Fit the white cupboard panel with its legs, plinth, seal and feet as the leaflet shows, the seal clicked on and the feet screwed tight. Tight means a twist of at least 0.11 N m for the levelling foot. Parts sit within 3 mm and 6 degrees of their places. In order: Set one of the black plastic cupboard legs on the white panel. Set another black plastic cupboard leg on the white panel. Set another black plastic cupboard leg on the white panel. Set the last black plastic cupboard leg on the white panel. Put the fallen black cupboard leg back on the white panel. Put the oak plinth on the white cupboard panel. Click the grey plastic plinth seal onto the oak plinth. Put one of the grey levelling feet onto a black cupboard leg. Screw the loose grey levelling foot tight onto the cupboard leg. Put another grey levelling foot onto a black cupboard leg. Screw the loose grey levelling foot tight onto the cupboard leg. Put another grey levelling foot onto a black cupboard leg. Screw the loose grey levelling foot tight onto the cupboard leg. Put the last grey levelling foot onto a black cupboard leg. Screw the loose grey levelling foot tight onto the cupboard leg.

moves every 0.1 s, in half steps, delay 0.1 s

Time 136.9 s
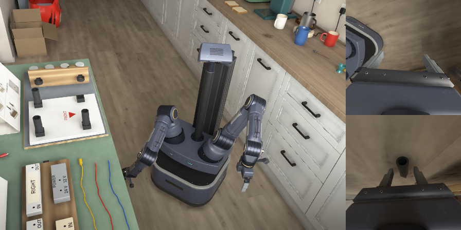C539 R449965637467579552416501446056e494849580 L615815515500600500498500400110e631748591

R500522500
hold
hold
hold
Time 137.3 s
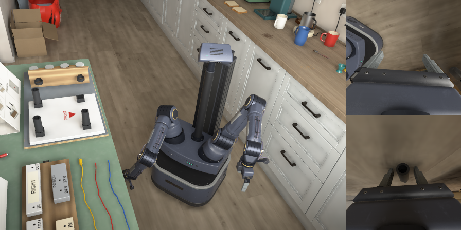C539 R449969637467579552416501446056e494853581 L615815515500600500498500400110e631748591

R500500500498502501460
R500500500498502501460
R501500502500500500460
hold
hold
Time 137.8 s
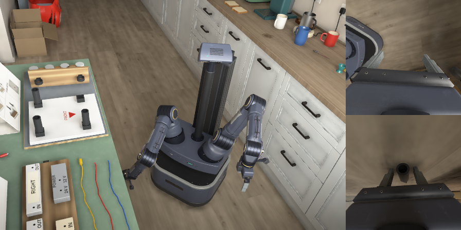C539 R449969637467579552416500446047e494853581 L615815515500600500498500400110e631748591

R499500498500500500460
hold
hold
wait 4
R500458500
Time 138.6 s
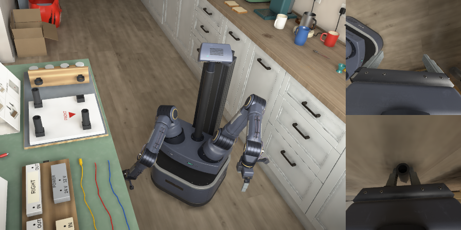C539 R449969637467579552416500446031e494853581 L615815515500600500498500400110e631748591

R500418500
R499390496492504496500
R502390493487508494500
R499386484482510491500
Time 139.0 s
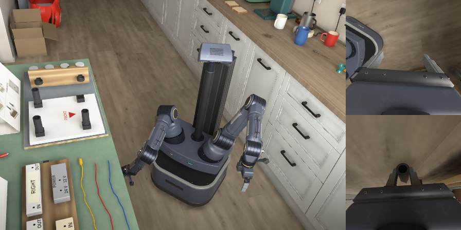C539 R449955637468580551416500446031e493840578 L615815515500600500498500400110e631748591

R496388474480512490500
R494392468479512488500
R494392464480512490500
R494392462480512490500
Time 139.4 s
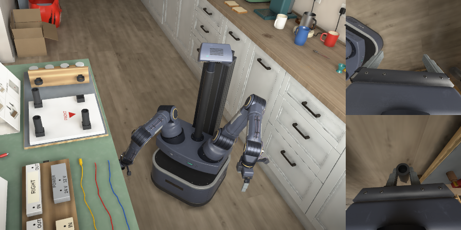C539 R448932632477588541412499453031e481808585 L615815515500600500498500400110e631748591

R495392460480512490500
R497390459479512488500
R499388458480512490500
R500388462480512492500
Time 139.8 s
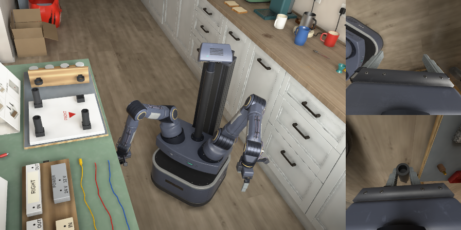C539 R448910623487595529408499461031e474778606 L615815515500600500498500400110e631748591

R501390464481512494500
R502390463482512496500e535428598
R502388463482512496500e541440592
R502388463484512495500
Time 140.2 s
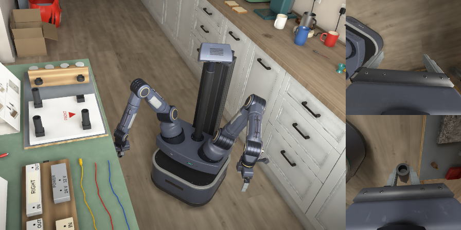C539 R448887616493598516405499469031e478759630 L615814515500600500498500400110e631748591

R502388463484512495500
R504386461482512496500
R504390461482512496500
R502388461482514496500
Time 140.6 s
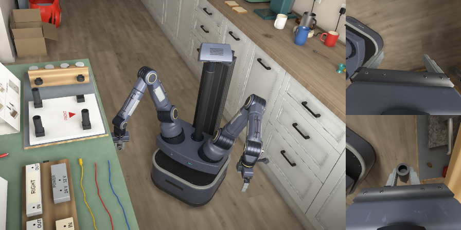C539 R448863608497600504403498477031e486750648 L615815515500600500498500400110e631748591

R504390461484512495500
R504390461484512495500
R504392461484512497500
R505402465484510497500
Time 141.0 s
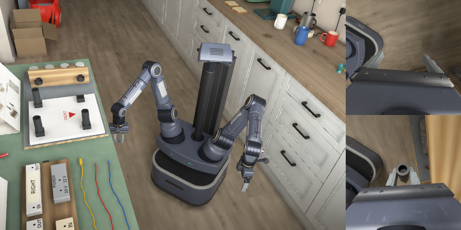C539 R449840600500600492401499486031e491748661 L615815515500600500498500400110e631748591

R504422473487508498500
R501456485
R500484494497502499500
hold
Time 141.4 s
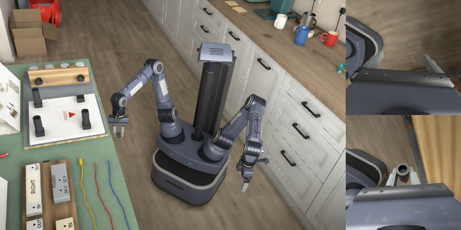C539 R450824594501599483400499492031e493747666 L615815515500600500498500400110e631748591

hold
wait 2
R501500502
R501500504
hold
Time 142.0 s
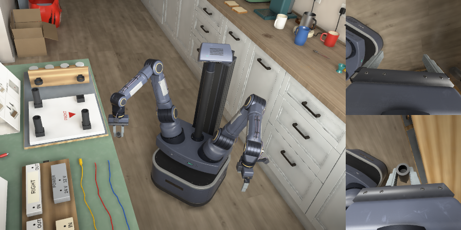C539 R450824594501599483400500492031e493747665 L615815515500600500498500400110e631748591

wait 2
R500498500
R500492500 L501492502
R501486502e500486500 L501486502e500488500
R501478502e501476502 L501478502e500476500
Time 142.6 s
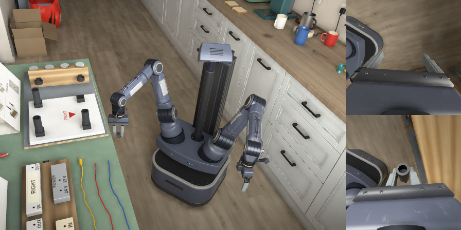C539 R450824594501599483400500492031e493747666 L615814515500600500498500400110e631748591

R501472502e500468500 L500472500e499470498
R501466502e500466500 L500468500e499466498
R500460500e500460500 L501460502e500460500
R500452500e500456500 L501454502e500456500
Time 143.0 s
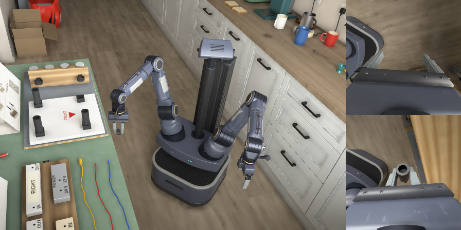C539 R450817594501599483400500492031e493742666 L614808515500600500498500400110e631742591

R501448502e503456501 L501446502e501456502
R501444502e503456503 L501444502e500456500
R501448502e501456502 L501448502e500456500
R501452502e501456502 L502454499e500456500
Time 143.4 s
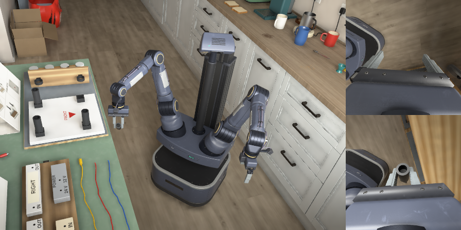C539 R450807594501599483400500492031e494733666 L614797515500600500498500400110e631733591

R501456502e500456500 L502456499e500456500
R502456499e500456500 L501456502e500456500
R500458500e500458500 L501456502e500458500
R501456502e500458500 L501456502e500458500
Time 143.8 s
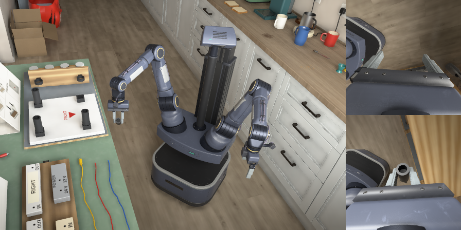C539 R450798594501599483400500492031e493724666 L615788515500600500498500400110e631724591

R501454502e501456502 L501456502e500458500
R503456501e500458500 L501458502e500458500
R501458502e500458500 L501458502e500458500
R501456502e500458500 L501454502e500458500
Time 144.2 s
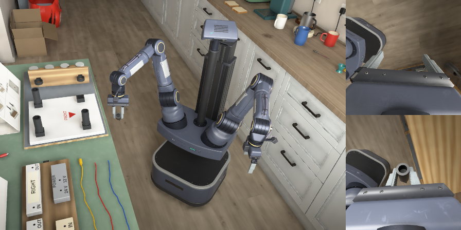C539 R450789594501599483400500492031e493715666 L615779515500600500498500400110e631715591

R501456502e500458500 L501456502e500458500
R500456500e500458500 L500458500e500458500
R501458502e500456500 L500458500e499456498
R501458502e500456500 L501456502e500456500
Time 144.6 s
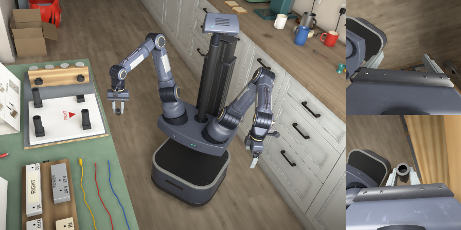C539 R450780594501599483400500492031e493706666 L614770515500600500498500400110e631706591

R501454502e501456502 L501454502e500458500
R501454502e500456500 L501454502e500458500
R501456502e500456500 L501456502e500458500
R501458502e500458500 L501458502e500458500
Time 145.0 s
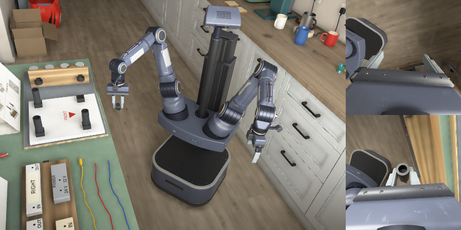C539 R450771594501599483400500492031e493697666 L614761515500600500498500400110e631697591

R501458502e500458500 L501458502e500458500
R501454502e500456500 L501456502e500458500
R501456502e500456500 L501456502e500456500
R500454500e500456500 L501454502e500456500
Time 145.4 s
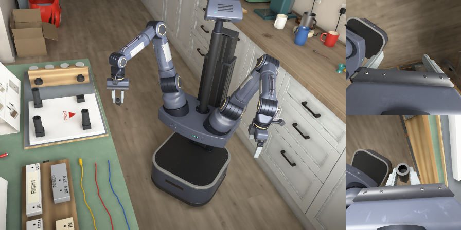C539 R450762594501599483400500492031e493688666 L614752515500600500498500400110e631688591

R501456502e500456500 L501456502e500456500
R501456502e500456500 L501456502e500456500
R501454502e501454502 L501454502e500454500
R501454502e500456500 L501454502e500456500
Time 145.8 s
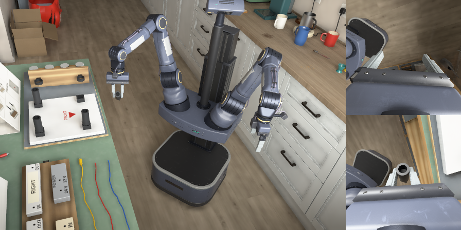C539 R450754594501599483400500492031e493679666 L614744515500600500498500400110e631679591

R501454502e500456500 L503456501e500456500
R501454502e501456502 L503454501e500456500
R501454502e501456502 L501454502e500456500
R501454502e502456499 L501454502e500456500
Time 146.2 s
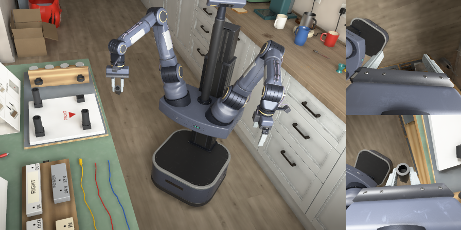C539 R450744594501599483400500492031e493670666 L615734515500600500498500400110e631670591

R501456502e502456499 L501456502e500456500
R501454502e500456500 L501454502e500456500
R501458502e500458500 L501458502e500458500
R501456502e501458502 L501456502e500458500
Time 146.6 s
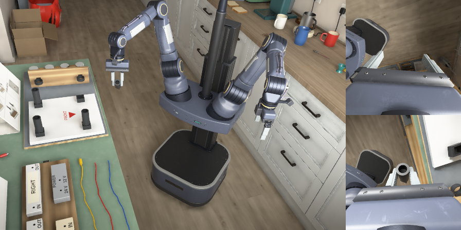C539 R450735594501599483400500492031e493660666 L615725515500600500498500400110e631661591

R503458501e500456500 L501458502e500456500
R501464502e500456500 L501464502e500456500
R501472502e499460498 L501472504e500462500
R501478502e500472500 L501478504e500472500
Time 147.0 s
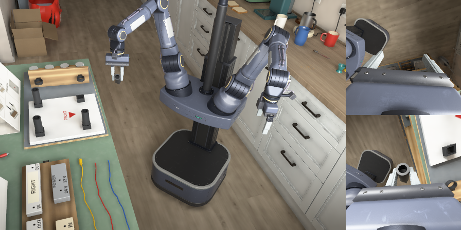C539 R450727594501599483400500492031e493652666 L614717514500600500498500400110e631652591

R501484502e500484500 L501484502e500484500
Re501494502
hold
hold
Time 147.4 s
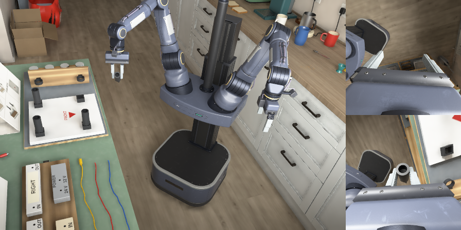C539 R450725594501599483400500492031e493647666 L614715514500600500498500400110e631648591

hold
R484496497491510503500
R466496488483520506500
R453496486479526507500 L501496504
R451496485478526510500
